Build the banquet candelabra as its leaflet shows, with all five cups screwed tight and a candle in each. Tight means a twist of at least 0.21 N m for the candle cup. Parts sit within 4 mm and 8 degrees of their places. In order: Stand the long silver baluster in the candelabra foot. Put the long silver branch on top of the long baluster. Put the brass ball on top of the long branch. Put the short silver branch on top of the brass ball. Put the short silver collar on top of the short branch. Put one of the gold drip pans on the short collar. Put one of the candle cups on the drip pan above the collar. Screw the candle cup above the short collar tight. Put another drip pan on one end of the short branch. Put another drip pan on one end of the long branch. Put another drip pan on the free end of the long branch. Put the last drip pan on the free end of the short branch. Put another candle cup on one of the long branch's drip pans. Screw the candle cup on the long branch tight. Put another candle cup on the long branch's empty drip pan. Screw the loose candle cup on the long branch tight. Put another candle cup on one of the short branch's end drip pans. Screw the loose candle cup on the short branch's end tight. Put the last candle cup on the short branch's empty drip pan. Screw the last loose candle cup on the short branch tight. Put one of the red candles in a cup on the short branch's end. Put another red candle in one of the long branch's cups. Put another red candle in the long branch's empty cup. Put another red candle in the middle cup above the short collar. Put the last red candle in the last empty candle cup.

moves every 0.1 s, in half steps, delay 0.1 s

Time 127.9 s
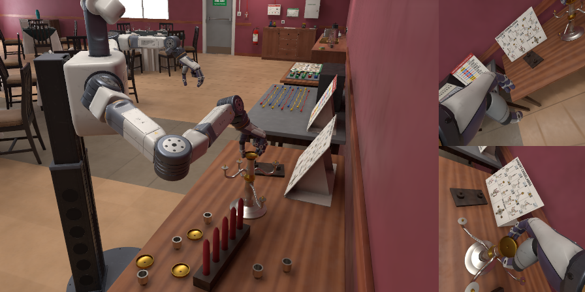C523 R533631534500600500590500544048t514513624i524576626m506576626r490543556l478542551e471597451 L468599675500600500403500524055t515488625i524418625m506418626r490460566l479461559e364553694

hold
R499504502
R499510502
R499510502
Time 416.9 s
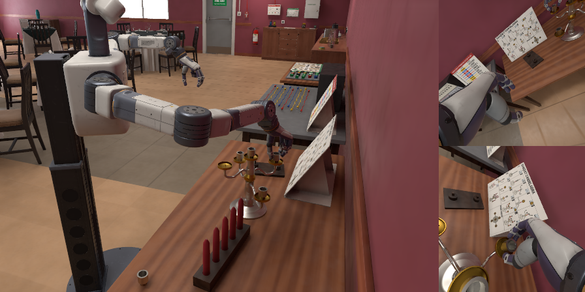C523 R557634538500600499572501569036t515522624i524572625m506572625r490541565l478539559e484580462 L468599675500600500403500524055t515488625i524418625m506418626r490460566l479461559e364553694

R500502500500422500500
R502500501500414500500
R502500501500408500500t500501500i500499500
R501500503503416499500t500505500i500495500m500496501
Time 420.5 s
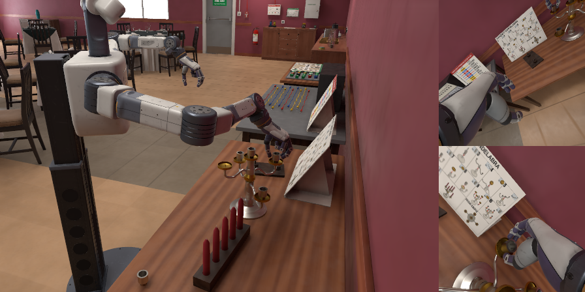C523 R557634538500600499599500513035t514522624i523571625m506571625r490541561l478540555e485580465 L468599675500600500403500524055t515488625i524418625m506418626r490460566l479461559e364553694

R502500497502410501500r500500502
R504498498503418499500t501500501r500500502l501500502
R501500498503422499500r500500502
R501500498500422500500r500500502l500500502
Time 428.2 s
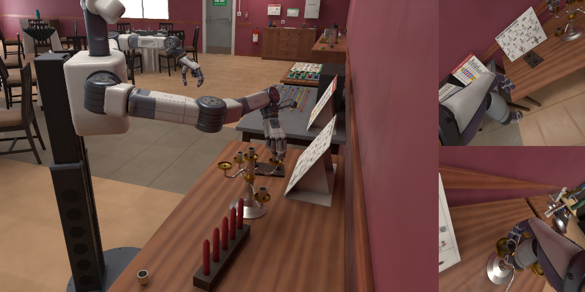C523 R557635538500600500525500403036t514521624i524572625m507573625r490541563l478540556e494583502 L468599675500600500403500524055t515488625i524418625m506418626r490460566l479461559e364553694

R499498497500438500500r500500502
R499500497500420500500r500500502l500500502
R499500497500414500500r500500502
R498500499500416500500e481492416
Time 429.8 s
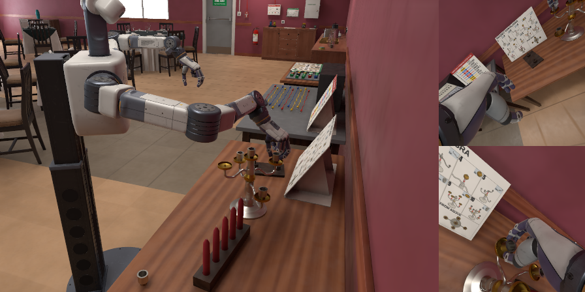C523 R557634538500600500592500460027t515524624i524565625m507566625r490541566l479539560e490581477 L468599675500600500403500524055t515488625i524418625m506418626r490460566l479461559e364553694

R500500500500520500500t501508499i499497499m500497499l500500499
R500500500500538500500t502521494i499491497m499492496r500500497l500500498e511498534
R501500503500562500500t502524493i499489497m499491496l501500497
R502500501500580500500
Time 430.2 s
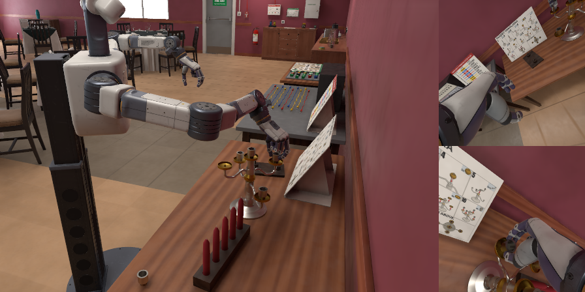C523 R557634538500600500578500437022t513527624i524564625m506564624r490541564l479539558e492581484 L468599675500600500403500524055t515488625i524418625m506418626r490460566l479461559e364553694

R502500501500588500500t505523493i498489497m500490496r500500497l501501497
R500500500500586500500t509526492i497488496m500488495e512504587
R500500500499570502500t513529490i497488496m499486494r500500497l500500498
R499500502499550502500t515530489i497487495m499485493r499500497l500500498
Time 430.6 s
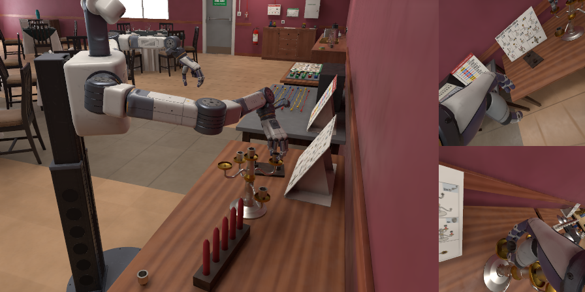C523 R557635538500600500531500405019t506529623i524562625m507564624r491540561l479540555e494583500 L468599675500600500403500524055t515488625i524418625m506418626r490460566l479461559e364553694

R502500501500528500500t516530489i497486495l500500498
Rt518529489m499486494r500501497l500501498
hold
Rt520529488i496485494r500501498l500501498
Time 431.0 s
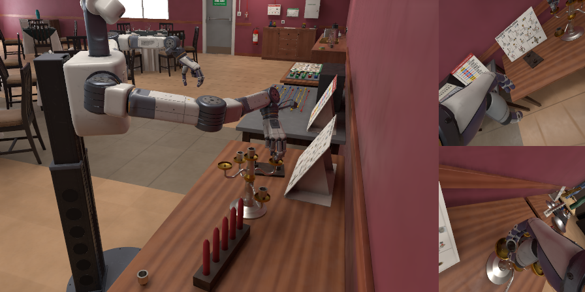C523 R557635538500600500519500402018t506529623i525562625m506563624r490541558l479540552e494583504 L468599675500600500403500524055t515488625i524418625m506418626r490460566l479461559e364553694

Rt517528490i497486495m499487495
Rt510514497i498493498m500494498l500501500
Rt499500500i501500500m501500500r500500501l500499501
Rt500498500i500502500m501503500l500499501
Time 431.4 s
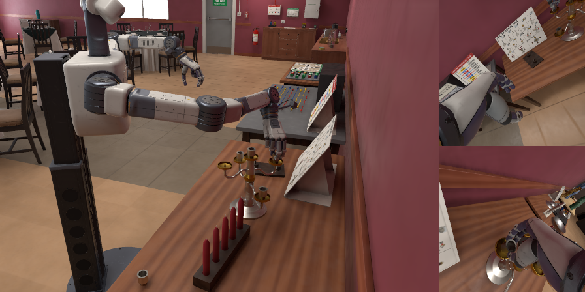C523 R557635538500600500519500402020t505529623i525563625m506563625r490541557l478541552e494583504 L468599675500600500403500524055t515488625i524418625m506418626r490460566l479461559e364553694

Rt501496500i500504500m500504500
Rt505489500i500512500m500512500r500500502l500500502
Rt509486501i499514500m500516500r500500504
Rt508490501i499510500m500510500r500499503l501499505
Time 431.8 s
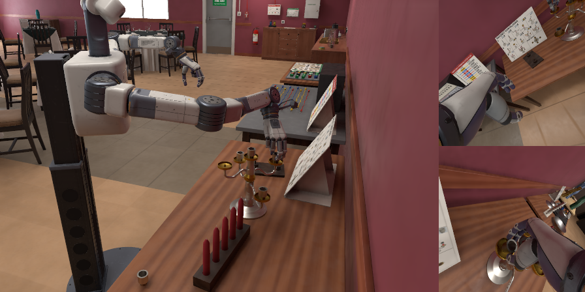C523 R558635538500600500519500402041t509519623i525574625m506575625r490541559l478540554e494583504 L468599675500600500403500524055t515488625i524418625m506418626r490460566l479461559e364553694

Rt505497501m500503500r500500502l500500503
Rr500500502l500500503
Rr500500502l500500502
Rt501501500r500500502
Rr500500502
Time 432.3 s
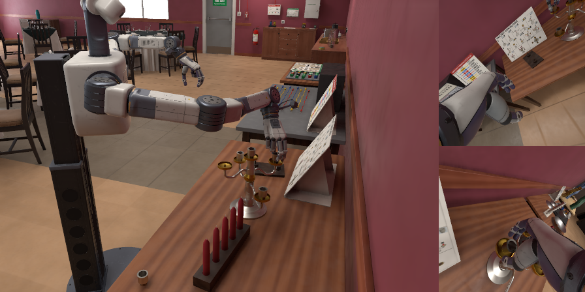C523 R557635538500600500519500402047t515516624i524578625m506578625r490541564l478539558e494583504 L468599675500600500403500524055t515488625i524418625m506418626r490460566l479461559e364553694

Rr500500502l501500501
hold
Rr500500502
R500500500500494500500t500505500i500496500m500496500
R500500500500476500500
R498500499500452500500i500496500m500496500
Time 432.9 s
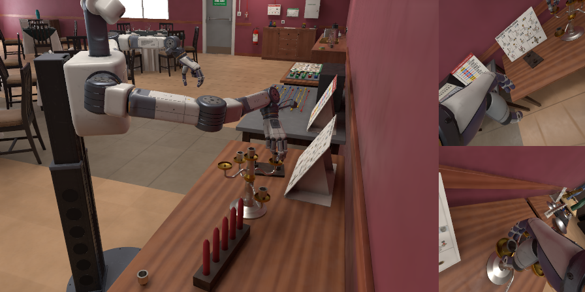C523 R557635538500600500526500403041t515519624i524575625m506575625r490541566l479539559e494583502 L468599675500600500403500524055t515488625i524418625m506418626r490460566l479461559e364553694

R498500499500424500500t500501500i499500500m500500501e494492419
R498500499500408500500t501509499i499496500m500496500r500500498l500500499
R498498499500418500500t501500500i500500501m501500500r500499500l500500501
R498498499500440500500t501510498i500494499m500494498r500500499l500500499
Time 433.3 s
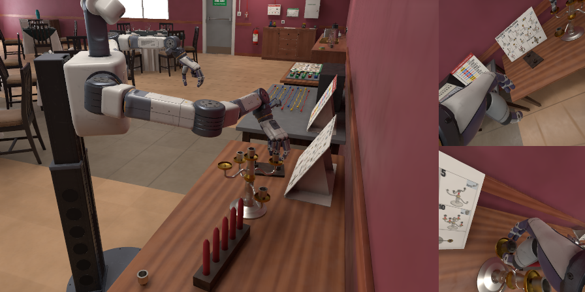C523 R557634538500600500574500433033t516524624i523572625m506572625r490540565l479539559e492582485 L468599675500600500403500524055t515488625i524418625m506418626r490460566l479461559e364553694

R500500500500468500500t499497500i501500500m500500501r500500501l500500501
Rt499497501m500500501
Rt499495501
Rt500503501i500496500m500495500
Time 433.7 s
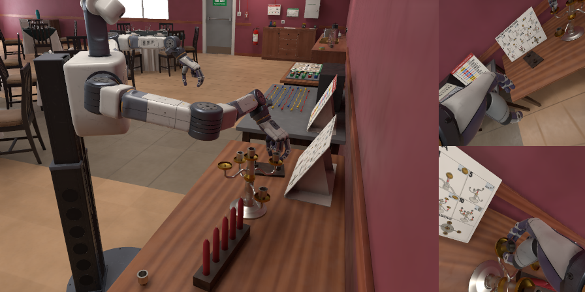C523 R557634538500600499583500445035t515522624i524572625m506572626r490540566l479539560e491582482 L468599675500600500403500524055t515488625i524418625m506418626r490460566l479461559e364553694

Rt500505500
Rt500506500i500495500m500494500
Rt500501500i500495500m500495500
Ri500495500m500495500
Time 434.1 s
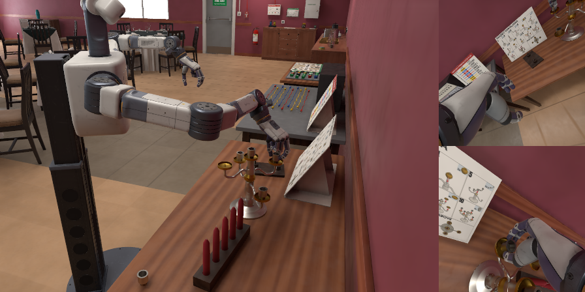C523 R557634538500600499583500444026t515525625i524566625m506566626r490540566l479539560e491582482 L468599675500600500403500524055t515488625i524418625m506418626r490460566l479461559e364553694

Ri500495500m500499499
Rt501510498i499497499m500496498r500500499l500500499
Rt502523493i498493497m500491496r500500497l500500498
Rt503534488i497487495m499486494l501500497
Rt503533487i498485495m499485493r500500497
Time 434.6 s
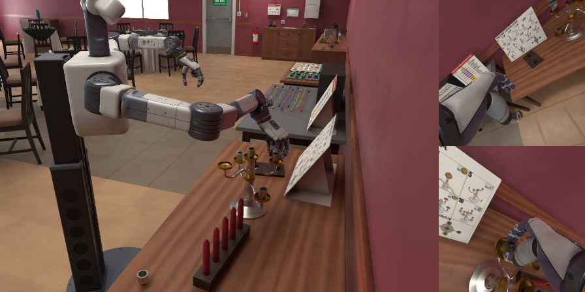C523 R557634538500600499583500444023t516527624i524564625m507564625r491540564l479539558e491582482 L468599675500600500403500524055t515488625i524418625m506418626r490460566l479461559e364553694

R500500500501502498500m499484493r500500497l501500497
R501500498501516498500
R503500499500532500500r499500497l500500498e507494529
R503500499499552502500r499500497l500500498
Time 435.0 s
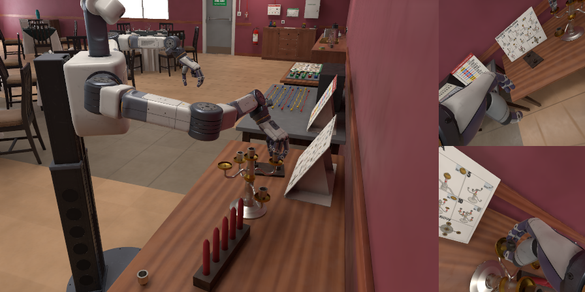C523 R557635538500600500579500438021t515528624i525564625m506564625r491540561l479539555e492582484 L468599675500600500403500524055t515488625i524418625m506418626r490460566l479461559e364553694

R503500499500566500500
R502500501500570500500t507532487r500501497l500501498
R500500500500568500500t511532488m499483493l500501498
R498500499500558500500
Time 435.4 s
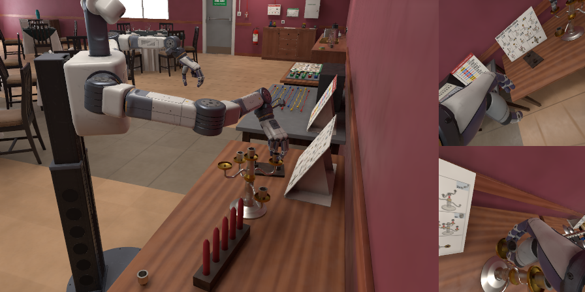C523 R558635538500600500543500410019t506529623i525561625m506565625r490541558l479540553e494583498 L468599675500600500403500524055t515488625i524418625m506418626r490460566l479461559e364553694

R497498498499542502500t517531488m499482492r500501499l500501499
R497498498499522502500t519531488l500501499
hold
Rt520531487r500502499
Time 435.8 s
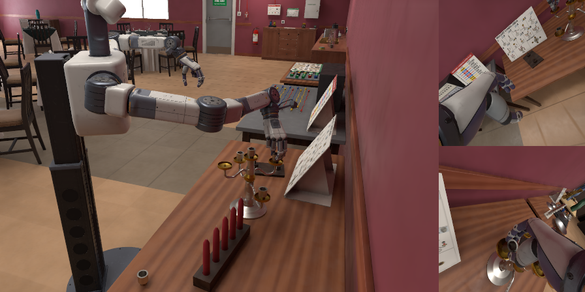C523 R558635538500600499520499402019t505529623i525560624m506565625r490542556l478541551e494583504 L468599675500600500403500524055t515488625i524418625m506418626r490460566l479461559e364553694

Rt521532487i496488495
Rt518531488
R497500501t510515496i498494498m500491497r500499500
Rt499500500i501500500m500500501
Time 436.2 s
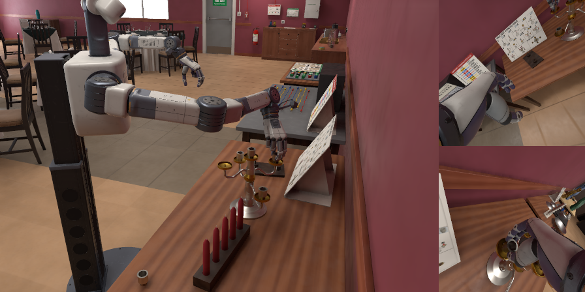C523 R558635538500600499520499402019t506529623i525561625m506565625r490543556l478542551e494583504 L468599675500600500403500524055t515488625i524418625m506418626r490460566l479461559e364553694

Rt499498500i501502500m500502500
Rt500496500i500504500m500504500
Rt504489500i501512500m500512499r500499502l500499502
Rt507487500i499517500r500498506l500499503
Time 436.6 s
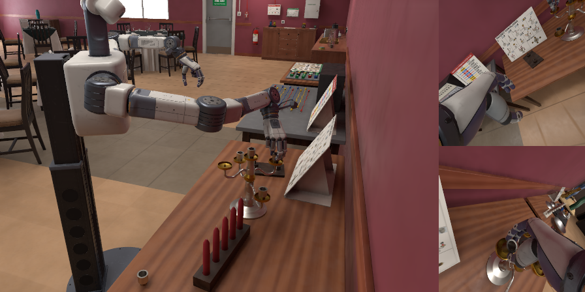C523 R557635538500600499519499402027t505525623i526564625m506569626r490542556l478542551e494584504 L468599675500600500403500524055t515488625i524418625m506418626r490460566l479461559e364553694

Rt507491501i498512501r500499506l501497504
Rt505497501m500502500l501499505
Rt503501501i499500500r500500502
Rr500499503l500500503
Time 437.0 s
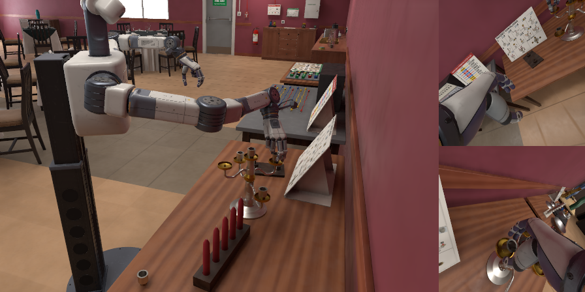C523 R557635538500600500520500402049t513515624i524579626m506578625r490541562l479539556e494584504 L468599675500600500403500524055t515488625i524418625m506418626r490460566l479461559e364553694

Rr500500502
Rt501500500r500500502l500500502
Rr500500502
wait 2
R500488500
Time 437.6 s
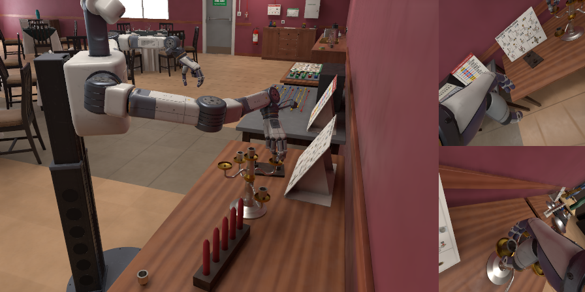C523 R557635538500600500520500402048t515516625i524578625m506578625r491540566l478539559e494584504 L468599675500600500403500524055t515488625i524418625m506418626r490460566l479461559e364553694

R500474500
R500458500e503472495
R500448500e503460495
R501442498e503450495
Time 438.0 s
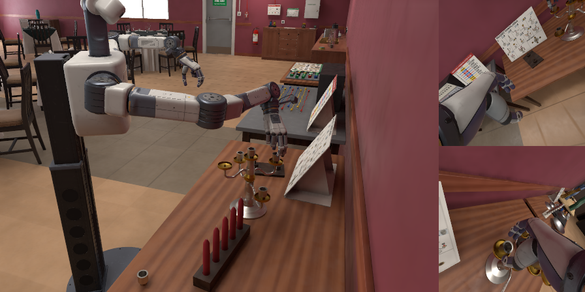C523 R557627538500600500520500402048t515516625i524578625m506578625r491540566l478539559e495578504 L468599675500600500403500524055t515488625i524418625m506418626r490460566l479461559e364553694

R501446498e502452497
R500456500e501462498
R500470500e501474498
R500484500
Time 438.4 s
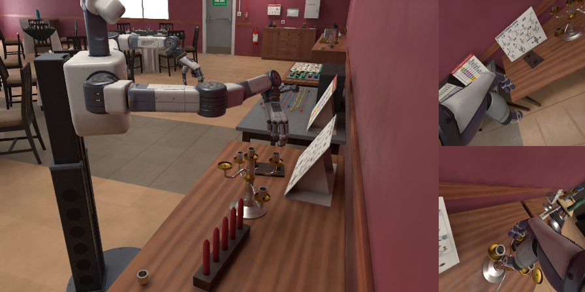C523 R557617538500600500520500402048t515516625i524578625m506578625r491540566l478539559e495570503 L468599675500600500403500524055t515488625i524418625m506418626r490460566l479461559e364553694

hold
hold
R494490494e499486487 Le500502500
R488478485500498500500e497470472
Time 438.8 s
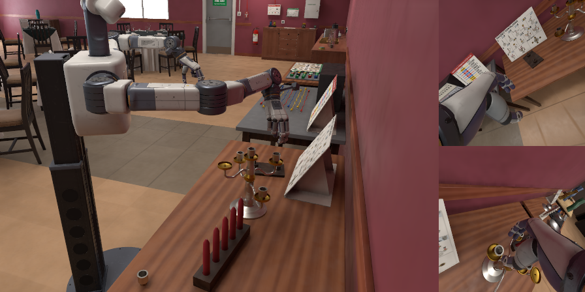C523 R557616538500600500520500402048t515516625i524578625m506578625r491540566l478539559e495569503 L468599675500600500403500524055t515488625i524418625m506418626r490460566l479461559e364553694

R478470468501494498500e497460447
R466472453500490500500e488450425
R454474436502488501500e480440407
R444474425502484501500e469436398
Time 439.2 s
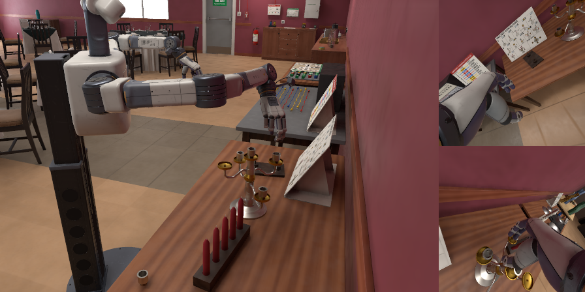C523 R551610529501600500526500403048t515516625i524578625m506578625r491540566l478539559e493559488 L468599675500600500403500524055t515488625i524418625m506418626r490460566l479461559e364553694

R437476418502480501500e458452386
R432480414499476502500e450474383
R433482413499472502500e442488385
R435484414499468502500
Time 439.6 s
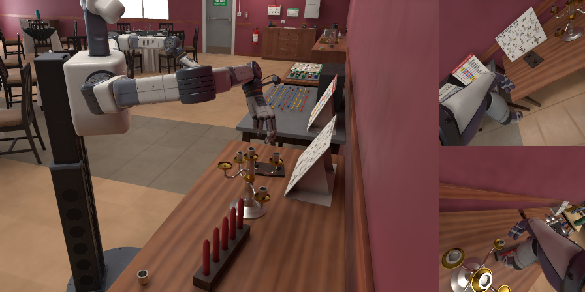C523 R537606511501600500542500409048t515516625i524578625m506578625r491540566l478539559e483551464 L468599675500600500403500524055t515488625i524418625m506418626r490460566l479461559e364553694

R435484414501466503500
R435484414499464502500
R433486413500464500500
R433488413500466500500
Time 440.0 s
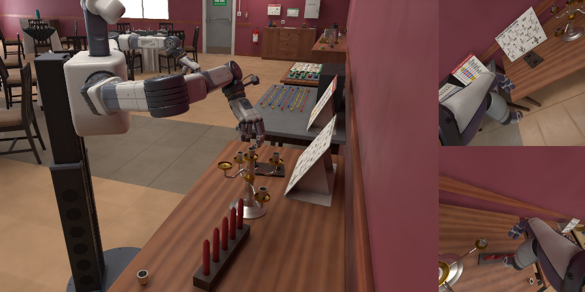C523 R523603493500600500564500423048t515516625i524578625m506578625r491540566l478539559e464555440 L468599675500600500403500524055t515488625i524418625m506418626r490460566l479461559e364553694

R433490413500470500500
R435490414499474502500
R437492415499478502500
R440492420500482500500
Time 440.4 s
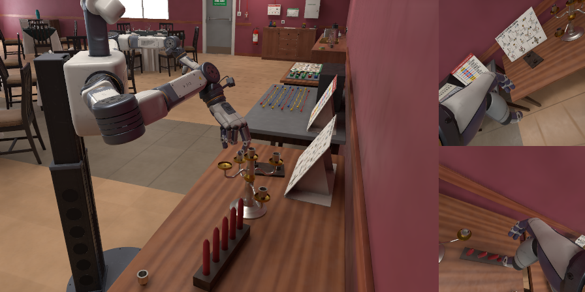C523 R510601474500600500578500437048t515516625i524578625m506578625r491540566l478539559e439565424 L468599675500600500403500524055t515488625i524418625m506418626r490460566l479461559e364553694

R447494429500486500500
R455494441500490500500
R465496455499494502500
R478498468499496502500e460532495
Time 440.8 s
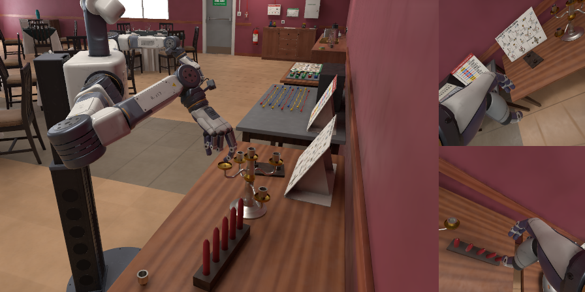C523 R500599461500600500583500444048t515516625i524578625m506578625r491540566l478539559e421574420 L468599675500600500403500524055t515488625i524418625m506418626r490460566l479461559e364553694

R489500483e481520499 Le500500500
hold
hold
hold
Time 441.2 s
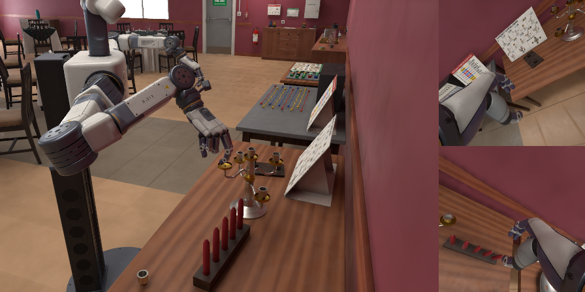C523 R498599459500600500583500444048t515516625i524578625m506578625r491540566l478539559e418577420 L468599675500600500403500524055t515488625i524418625m506418626r490460566l479461559e364553694

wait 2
R500498500500498500500
hold
R501496503499496502500
R502494504496494502500
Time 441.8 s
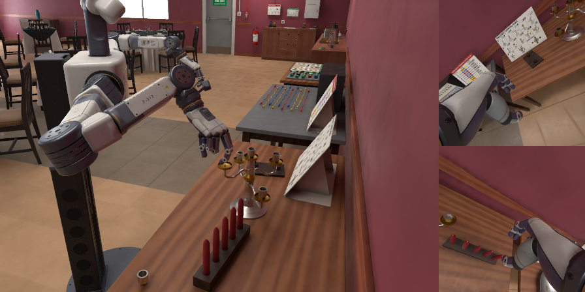C523 R498599459500600499584500445048t515516625i524578625m506578625r491540566l478539559e419577420 L468599675500600500403500524055t515488625i524418625m506418626r490460566l479461559e364553694

R502492504493492503500
R502492504492490504500e508484498
R503492507492488504500e510478499
R505492511491486506500
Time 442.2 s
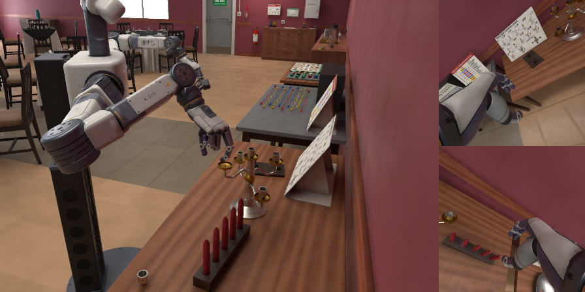C523 R499597460497600495587500451048t515516625i524578625m506578625r491540566l478539559e420574420 L468599675500600500403500524055t515488625i524418625m506418626r490460566l479461559e364553694

R506490513491484506500
R507490514491482506500
R506490516491480506500
R506490521490478508500e523482505
